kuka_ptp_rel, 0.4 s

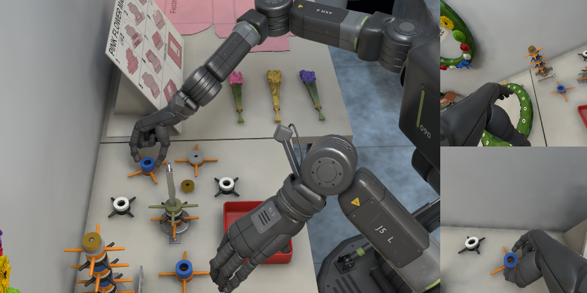R joints 95 57 -93 93 49 -52 101, 657 -311 39, 32 38 -87, 78 -63 0, 23, tips 15 20 124, 15 73 125, 6 44 63, -10 43 56, -22 42 51. L joints 102 31 -61 89 61 -99 49, 599 146 238, 0 0 -100, -100 0 0, 96, tips 15 12 123, 21 -106 124, 4 -106 125, -13 -107 122, -28 -104 102. Torso joints 185. Camera 811 560 973, -25 -65 -72, -93 37 -1

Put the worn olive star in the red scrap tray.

R: PTP_REL {A1 3.51, A2 -1.76, A3 2.61, A4 4.64, A5 -0.13, A6 -10.67, A7 5.44}
R: GRIP(28.3)
R: SET_middle({middle_x 0.0, middle_y -0.3, middle_z 5.6})
R: SET_ring({ring_x 0.1, ring_y 0.4, ring_z 3.7})
R: SET_little({little_x 0.0, little_y -2.3, little_z 4.3})
